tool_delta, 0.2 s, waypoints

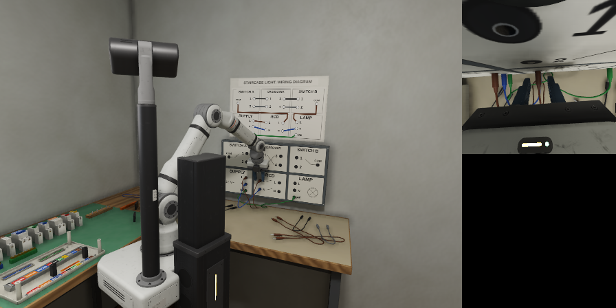R 167 377 1479, 15 91 40, 93 0 -36, 32. Base. Camera 556, 0 16 99, 100 -2 0

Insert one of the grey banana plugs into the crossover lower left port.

R495512477503503498500 B500500500
